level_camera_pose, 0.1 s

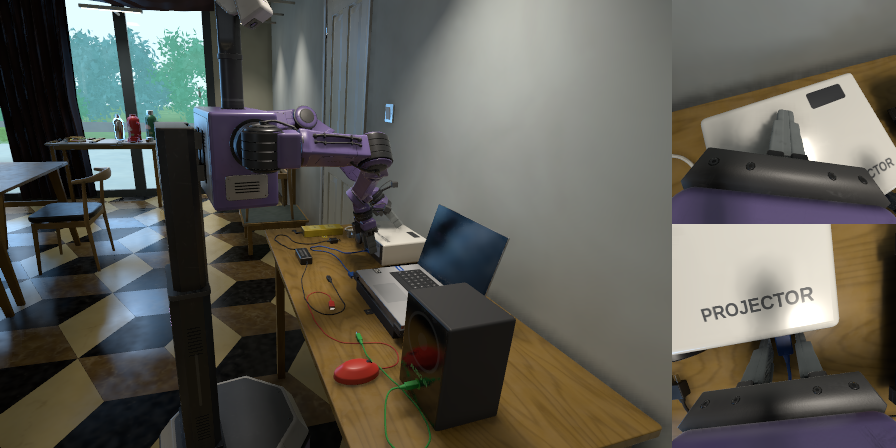R 144 526 1320, 25 97 8, 32 -1 -95, 33. L 263 476 1464, 67 73 -12, -18 0 -98, 0. Base. Camera 585, 1 31 95, 100 -3 0
R536631580525597508532499405033 L566619616567573488482500402000 B500500500

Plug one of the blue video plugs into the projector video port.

L566620616567573488482500402000
